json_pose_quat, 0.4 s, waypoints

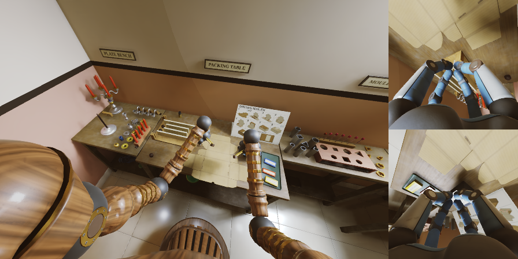R 658 -235 950, 23 -23 -95, 97 -2 24, 10, tips 0 -15 179, 15 0 179, 0 15 179, -15 0 179. L 688 128 970, 27 14 -95, -94 -15 -29, 9, tips 0 15 179, 15 0 179, 0 -14 178, -15 0 178. Base. Camera 113 19 1754, 64 16 -75, 24 -97 0
{"right": {"position": [0.658, -0.235, 0.950], "rotation": [0.165, 0.713, 0.681, 0.004], "gripper": 0.010, "thumb": [0.000, -0.015, 0.179], "index": [0.015, 0.000, 0.179], "middle": [0.000, 0.015, 0.179], "ring": [-0.015, 0.000, 0.179]}, "left": {"position": [0.688, 0.128, 0.970], "rotation": [0.145, -0.756, 0.636, -0.060], "gripper": 0.009, "thumb": [0.000, 0.015, 0.179], "index": [0.015, 0.000, 0.179], "middle": [0.000, -0.014, 0.178], "ring": [-0.015, 0.000, 0.178]}, "base": [0.000, 0.000, 0.000]}

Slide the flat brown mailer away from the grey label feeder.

{"right": {"thumb": [0.000, -0.015, 0.178], "index": [0.015, 0.001, 0.179], "ring": [-0.015, -0.001, 0.179]}, "left": {"position": [0.665, 0.151, 0.950], "rotation": [0.166, -0.701, 0.694, -0.008], "gripper": 0.010, "index": [0.014, 0.000, 0.178], "middle": [0.000, -0.014, 0.179]}}
